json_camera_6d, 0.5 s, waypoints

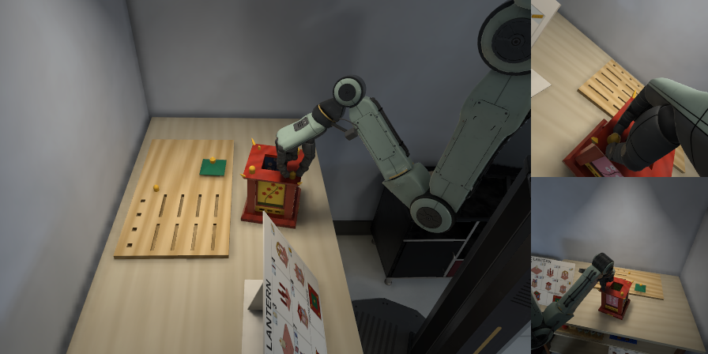R 72 -15 1003, -3 75 66, -99 4 -9, 7, tips 19 36 149, 21 71 150, 8 54 76, -13 52 67. Base. Camera 846, 3 -75 -66
{"arm": {"position": [0.072, -0.015, 1.003], "rotation": [0.096, 0.660, -0.745, -0.995, 0.041, -0.092], "gripper": 0.007, "thumb": [0.019, 0.036, 0.149], "index": [0.021, 0.071, 0.150], "middle": [0.008, 0.054, 0.076], "ring": [-0.013, 0.052, 0.067]}, "base": [0.000, 0.000, 0.000]}

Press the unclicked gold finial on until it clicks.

{"arm": {"position": [0.075, -0.020, 0.998], "rotation": [0.089, 0.662, -0.744, -0.989, -0.030, -0.145], "gripper": 0.015, "thumb": [0.019, 0.031, 0.149], "index": [0.020, 0.079, 0.150], "middle": [0.008, 0.053, 0.082], "ring": [-0.013, 0.050, 0.073]}, "base": [0.000, 0.000, 0.000]}
